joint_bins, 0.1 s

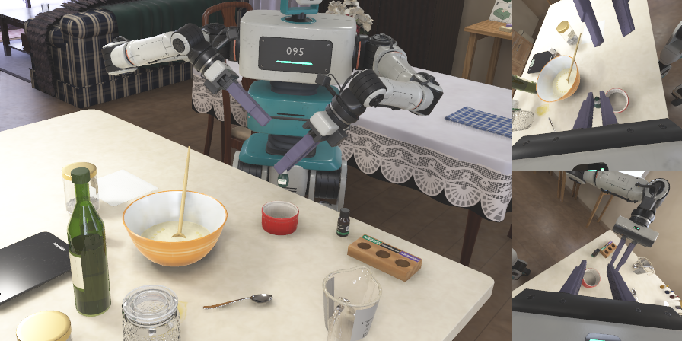R joints 86 50 -67 107 -72 61 -42, 489 -45 248, 22 75 -63, 94 0 33, 50. L joints 84 19 -64 58 -75 85 -78, 584 12 175, -4 -63 -77, -89 37 -25, 16. Torso joints 396. Base. Camera 1795 82 749, -89 -10 -44, -13 99 4

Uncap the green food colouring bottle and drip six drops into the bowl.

128 128 128 128 128 128 128 99 126 128 135 124 137 140 98 22 128 128 128 128
